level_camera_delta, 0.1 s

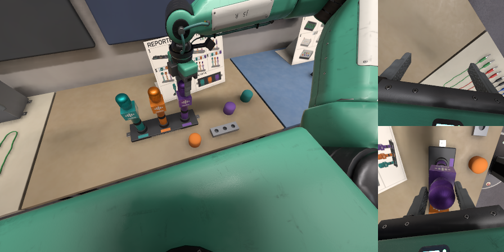R -21 344 370, 0 100 0, 52 0 -85, 51. L -555 269 172, 0 100 -1, -58 -1 -82, 110. Base. Camera 566, 0 86 51, 100 0 0

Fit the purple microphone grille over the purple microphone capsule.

R501503502501504500503 L500500501500500500500 B500500500
